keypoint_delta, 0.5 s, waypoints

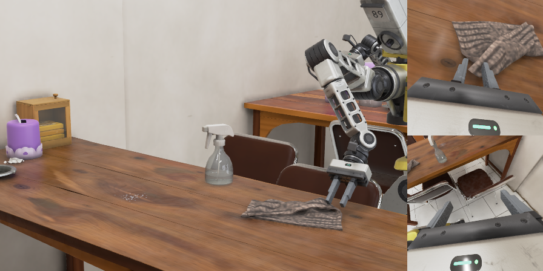R 502 300 2513, -77 55 -32, -44 -10 89, 110. L 368 552 1708, -46 66 -59, -78 1 62, 32. Camera 583, 0 21 98, 100 0 0

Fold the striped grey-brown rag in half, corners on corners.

R500500500 L499516499499500503498500502
